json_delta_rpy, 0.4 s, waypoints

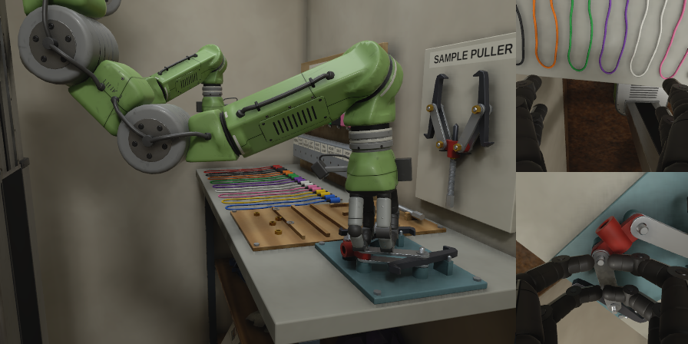R 489 -359 39, 7 -7 -99, 69 72 0, 12, tips 18 -14 131, 18 13 131, -18 7 130, -18 -8 130. L 393 355 119, 0 0 -100, 0 -100 0, 126, tips 18 74 147, 18 -74 147, -18 -74 147, -18 74 147. Base. Camera 153 -828 259, 30 94 -18, 95 -31 -1

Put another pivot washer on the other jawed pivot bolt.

{"right": {"position": {"x": -0.5, "y": 11.6, "z": 14.9}, "rotation": {"roll": 0.2, "pitch": 0.5, "yaw": 1.8}, "grip": 0.18, "thumb": {"thumb_x": 0.0, "thumb_y": -5.5, "thumb_z": 0.1}, "index": {"index_x": 0.0, "index_y": 6.5, "index_z": 0.0}, "middle": {"middle_x": 0.0, "middle_y": 11.3, "middle_z": 0.0}, "ring": {"ring_x": 0.0, "ring_y": -11.1, "ring_z": 0.4}}, "left": {"position": {"x": -0.1, "y": 0.1, "z": 0.0}}}
